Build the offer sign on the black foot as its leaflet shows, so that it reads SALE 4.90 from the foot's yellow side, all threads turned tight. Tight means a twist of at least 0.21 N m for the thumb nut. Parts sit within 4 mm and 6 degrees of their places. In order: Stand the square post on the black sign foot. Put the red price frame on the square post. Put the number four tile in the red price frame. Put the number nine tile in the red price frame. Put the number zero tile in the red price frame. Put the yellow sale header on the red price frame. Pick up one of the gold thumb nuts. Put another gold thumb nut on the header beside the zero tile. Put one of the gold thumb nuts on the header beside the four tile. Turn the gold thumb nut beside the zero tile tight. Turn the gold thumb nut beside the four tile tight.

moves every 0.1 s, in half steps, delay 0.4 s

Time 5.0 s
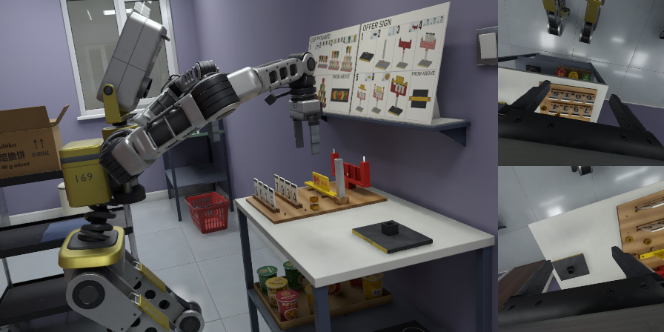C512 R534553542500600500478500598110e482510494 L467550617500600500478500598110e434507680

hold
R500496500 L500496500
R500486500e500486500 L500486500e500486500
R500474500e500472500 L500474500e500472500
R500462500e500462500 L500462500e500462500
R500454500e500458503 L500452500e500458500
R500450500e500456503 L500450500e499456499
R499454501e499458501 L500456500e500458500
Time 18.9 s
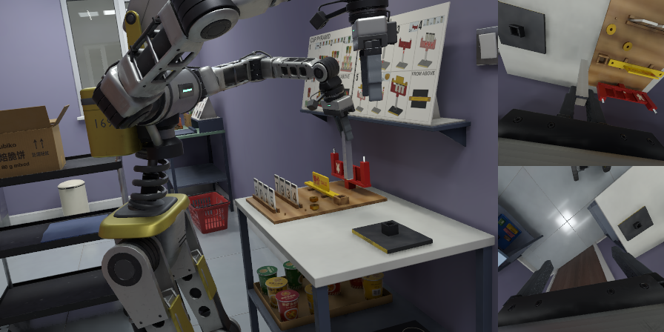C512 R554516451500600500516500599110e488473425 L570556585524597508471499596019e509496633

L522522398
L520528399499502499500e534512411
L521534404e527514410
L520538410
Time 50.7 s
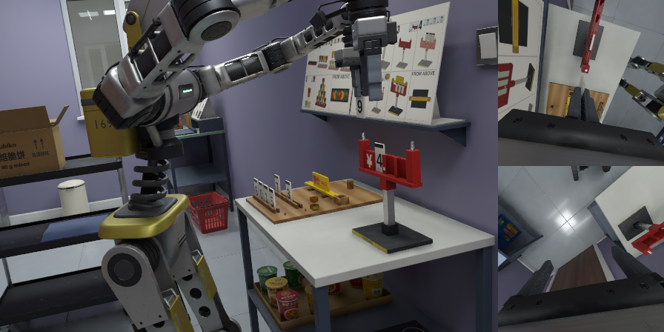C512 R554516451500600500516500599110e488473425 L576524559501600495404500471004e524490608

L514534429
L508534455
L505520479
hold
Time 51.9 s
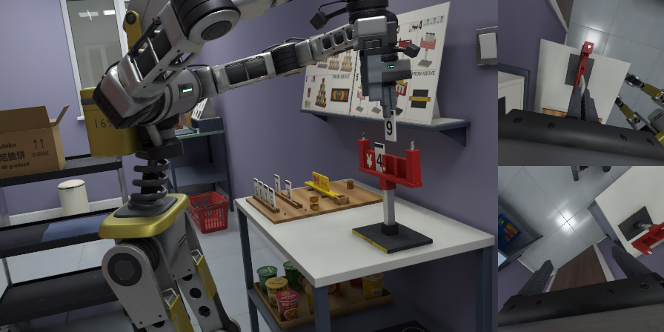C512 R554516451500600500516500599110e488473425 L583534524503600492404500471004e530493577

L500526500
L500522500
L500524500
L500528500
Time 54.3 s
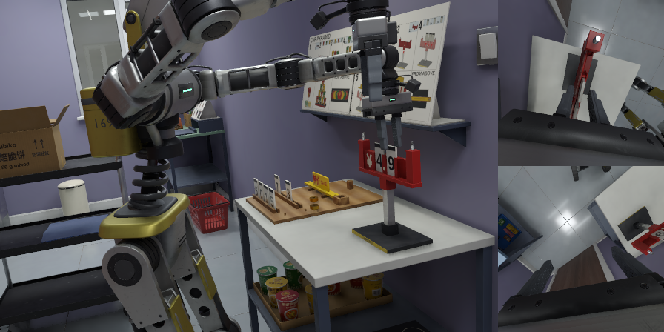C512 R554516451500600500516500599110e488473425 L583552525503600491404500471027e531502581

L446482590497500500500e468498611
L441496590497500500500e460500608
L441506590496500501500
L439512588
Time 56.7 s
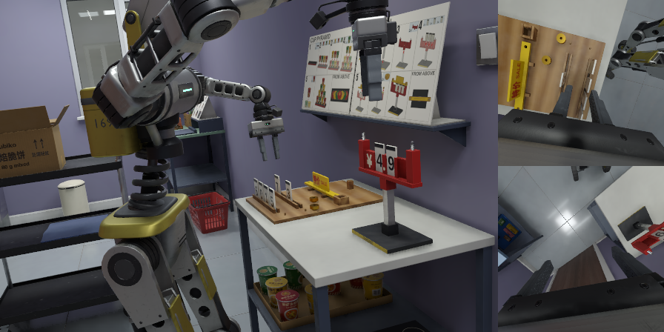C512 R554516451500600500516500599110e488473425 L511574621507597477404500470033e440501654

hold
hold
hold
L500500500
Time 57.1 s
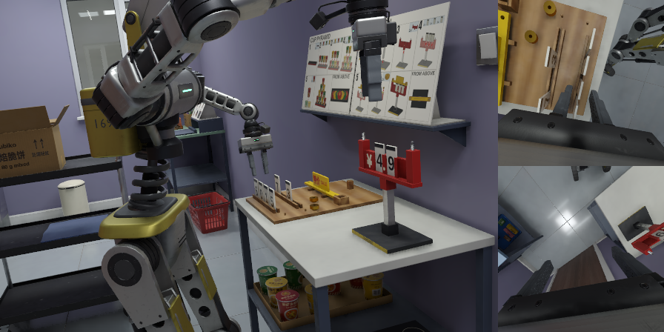C512 R554516451500600500516500599110e488473425 L502587629507597475404500470033e434501652

L500502500
L500514500
L500528500
L500536500499500499500
L500534500
L500522500
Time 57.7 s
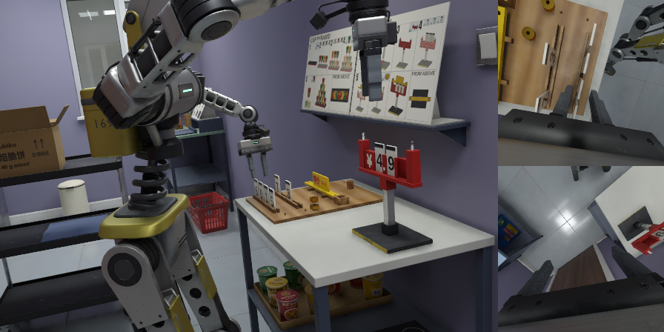C512 R554516451500600500516500599110e488473425 L501588629507597475404500470033e435501652

L500512500
hold
hold
L500500500500500500467
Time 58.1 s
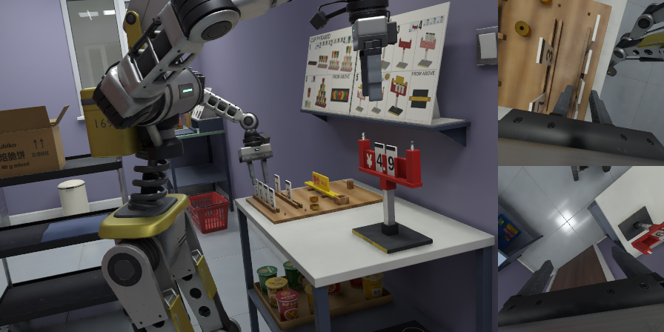C512 R554516451500600500516500599110e488473425 L501595630508596475404500470033e438502653

hold
hold
hold
hold
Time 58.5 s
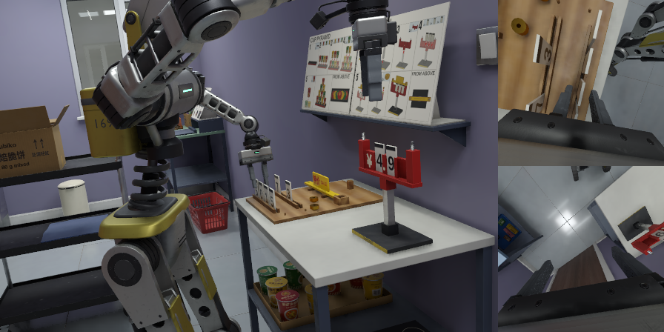C512 R554516451500600500516500599110e488473425 L501597630508596475404500470033e439502654

hold
L501480501
L506458500
L520438504
L537426505e499502499
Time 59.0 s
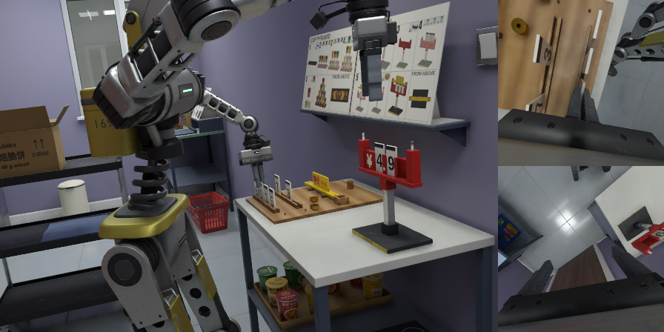C512 R554516451500600500516500599110e488473425 L501597630508596475404500470004e439502654

L554418500e517508504
L564416491e532512509
L569418479
L570424467
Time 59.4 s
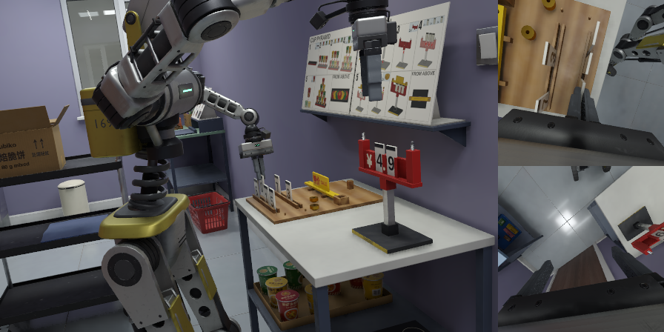C512 R554516451500600500516500599110e488473425 L503589630508597475404500470004e436501653

L569428457
L568430450
L566434442
L565438437
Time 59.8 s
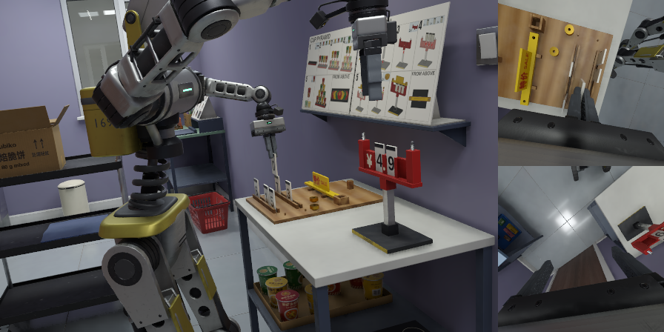C512 R554515452500600500516500599110e488473425 L514573629508596475405500470004e442502654

L562442431
L561446427
L558448424
L556452421
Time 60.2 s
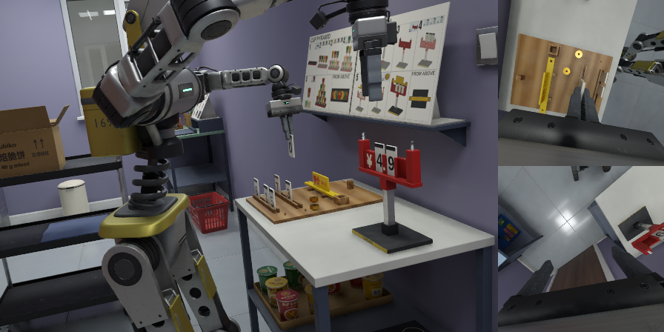C512 R554516451500600500516500599110e488473425 L531555618508597475404500470004e459504656

L555454417
L555458414e591484452
L553460413e585478446
L551462412e580478440
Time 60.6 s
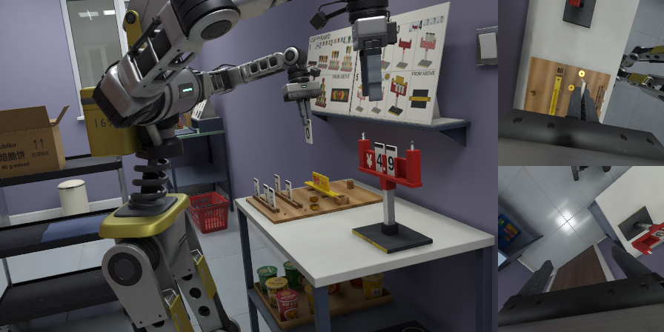C512 R554516451500600500516500599110e488473425 L544543602508597475404500470004e480504652

L548466409e573478435
L548470407
L547472405
L545474404
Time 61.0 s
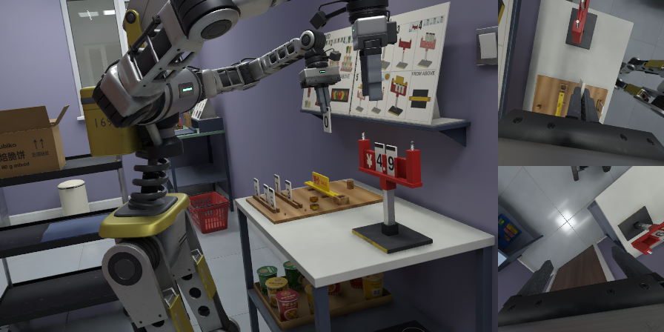C512 R554516451500600500516500599110e488473425 L556533583507597475404500470004e500501642

L544478402
L543484401
L543490401
L541496399
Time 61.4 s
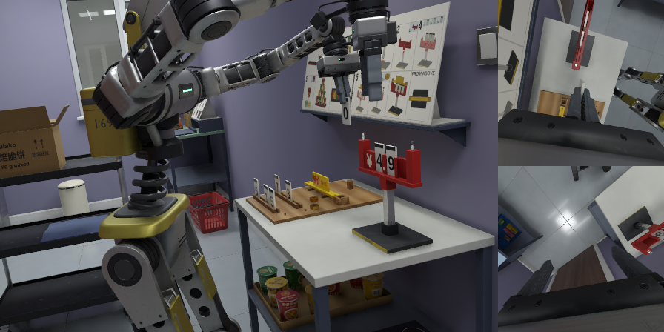C512 R554516451500600500516500599110e488473425 L567526563507597475404500470004e516497626

L540504398
L538514402
L534528411
L527542425e502506415
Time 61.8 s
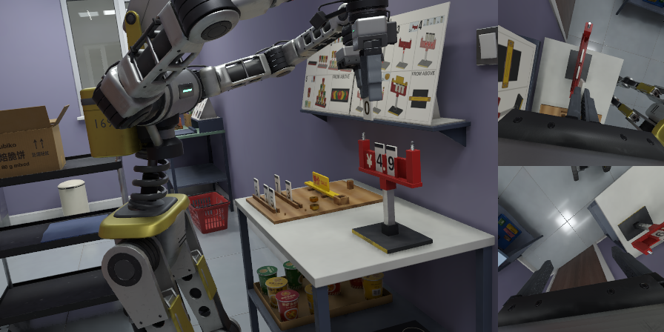C512 R554516451500600500516500599110e488473425 L576523541507597475404500470004e526493605

L517550453
L510546478
L506530495500502500500
hold
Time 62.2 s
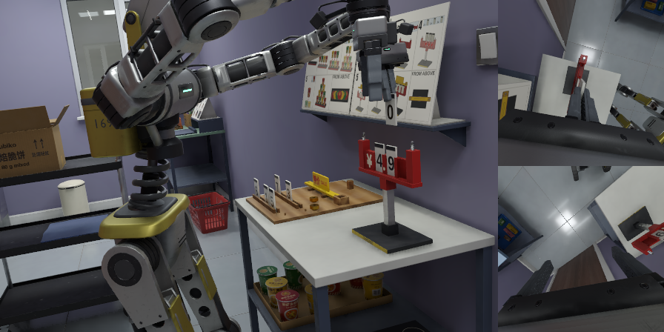C512 R554516451500600500516500599110e488473425 L584525520507597475404500470004e530492581

L500502500500500500500
hold
hold
L500518503
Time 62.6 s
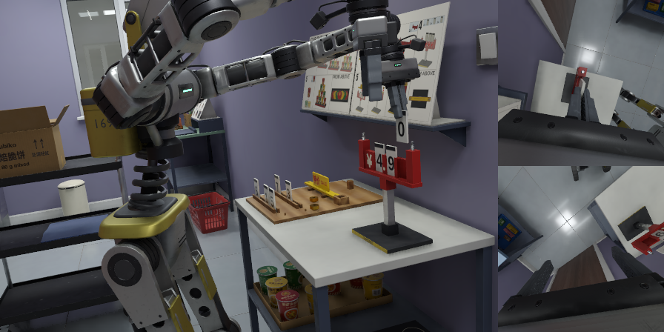C512 R554516452500600500516500599110e488473425 L587534513508597475404500471004e530495573

L500536503
L501540501
L500536500
L500526500
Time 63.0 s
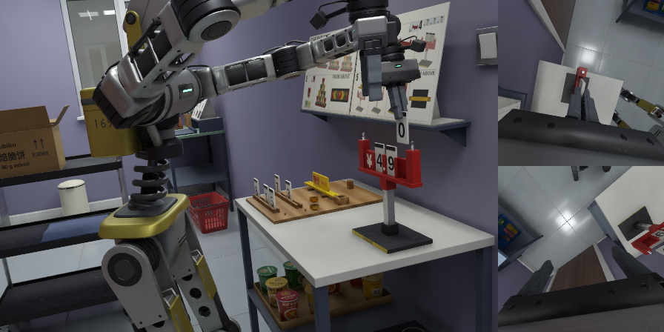C512 R554516451500600500516500599110e488473425 L587535513508597475404500471004e530495574

L500520500
L500524500
L500530500
L500532500
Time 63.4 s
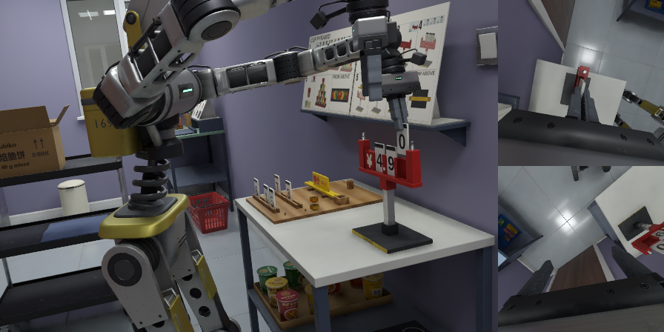C512 R554516451500600500516500599110e488473425 L587542513508597475404500471004e530500575

L500532500
L500532500
L500532500
L500522500
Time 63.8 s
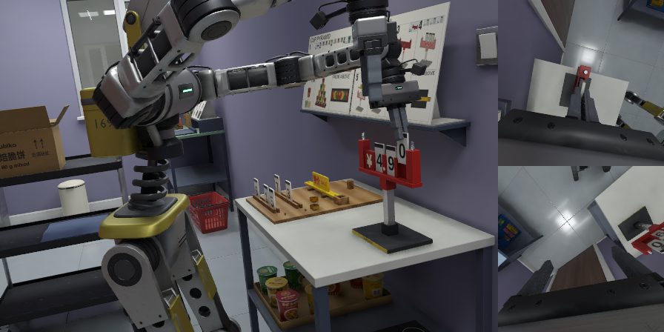C512 R554516451500600500516500599110e488473425 L587548513508597475404500471004e531503576

L500512500
hold
L500502500
hold
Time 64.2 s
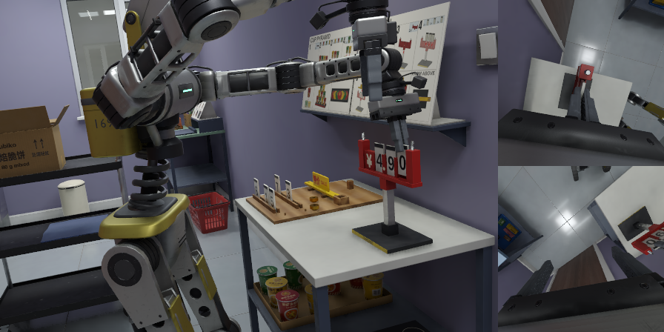C512 R554516451500600500516500599110e488473425 L587555513507597475404500471004e531506576

hold
L500500500500500500523
hold
hold
hold
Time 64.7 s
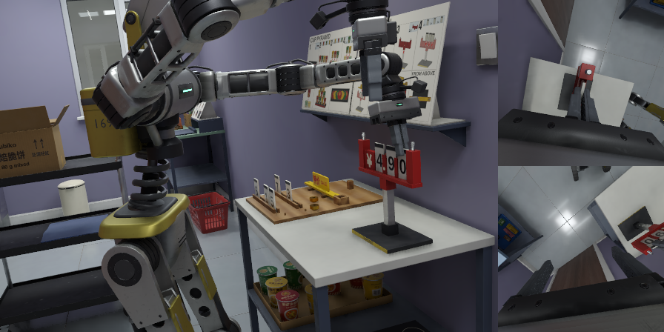C512 R554516451500600500516500599110e488473425 L587557513508597475404500471004e531507577

L499496501
L498480504e501484510
L497460511
L493444528
L487438549499500501507
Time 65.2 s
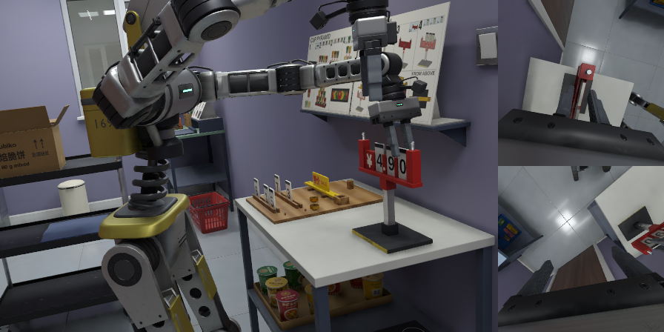C512 R554516451500600500516500599110e488473425 L587557513508597475404500471027e531507577

L482442573497500500500
L477456592
L474470603e480490601
L472484607499500501500e470494604
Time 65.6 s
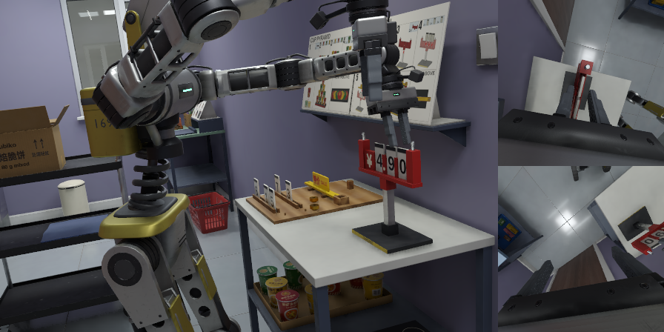C512 R554516451500600500516500599110e488473425 L586551515508597475404500471027e531503581

L472498607
L472508607499500501500
L472518607499500501500
L474522606497500500500
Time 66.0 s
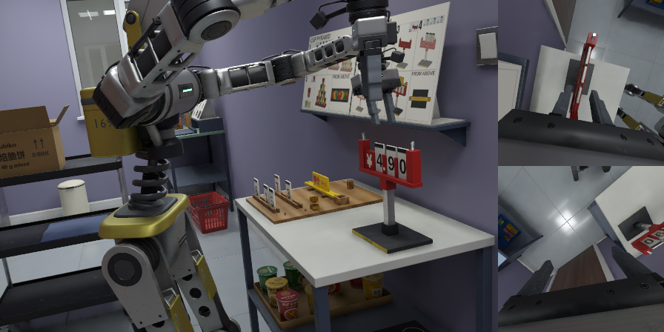C512 R554516451500600500516500599110e488473425 L581539535508596474404500471034e528500601

L475530605
L475534602
L474538600499500501500
L474542600497500500500
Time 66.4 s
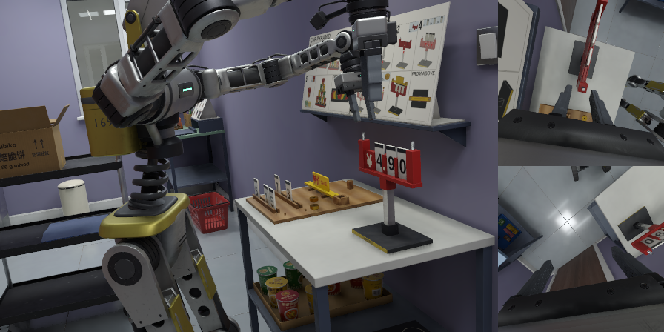C512 R554516451500600500516500599110e488473425 L575540558509596472404500470034e519502622

L476546599
L476550596
L476552593500500500500
L477556595499500499500
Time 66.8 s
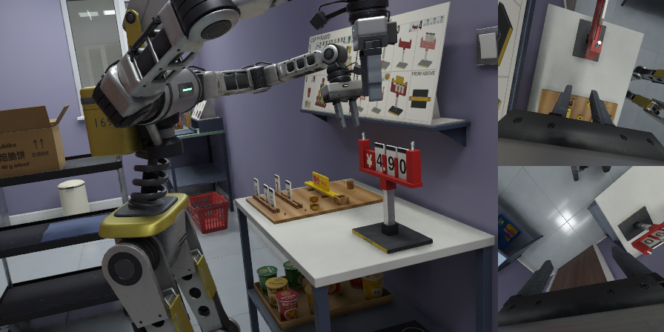C512 R554516451500600500516500599110e488473425 L570547581509595471404500470034e506506637

L479558594
L478560589497500500500
L478564587
L478568587
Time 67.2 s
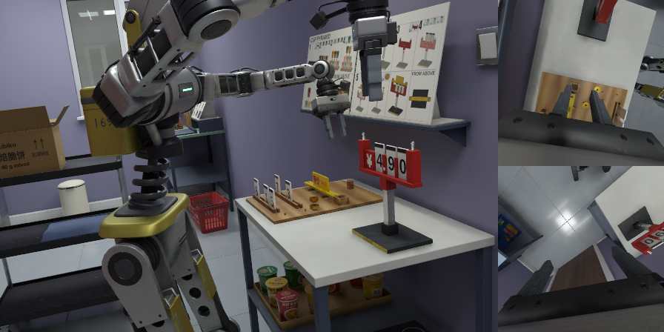C512 R554516451500600500516500599110e488473425 L564558602509595470404500471034e492509646

L481570584500498500500
L481570578499498499500
L485562561
L489546542500500500500
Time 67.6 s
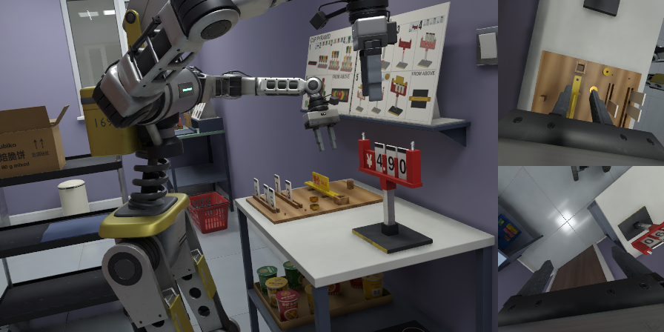C512 R554516451500600500516500599110e488473425 L559571622510594468404500471034e483509651

L496526520
hold
hold
hold
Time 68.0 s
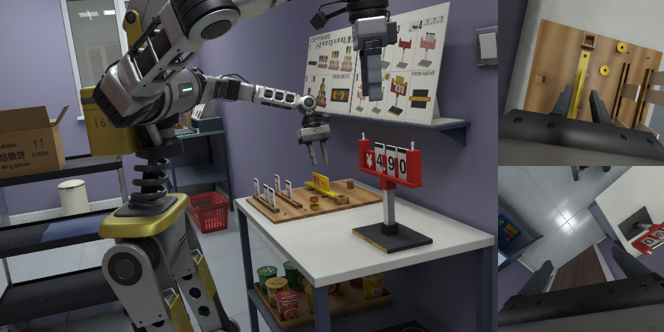C512 R554516451500600500516500599110e488473425 L555586639510594467405500470034e481511651

hold
L500520500
L500540500
L500548500
